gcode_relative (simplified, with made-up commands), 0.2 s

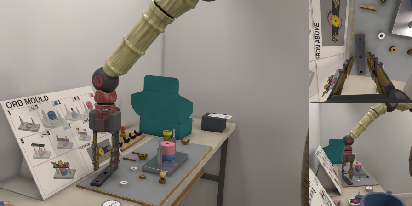R 673 385 867, 1 0 -100, -75 -66 0, 46. Camera -197 811 1259, 80 -57 -19, -57 -82 4

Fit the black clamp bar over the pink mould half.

G91 G1 X-0.1 Y0.1 Z-9.7
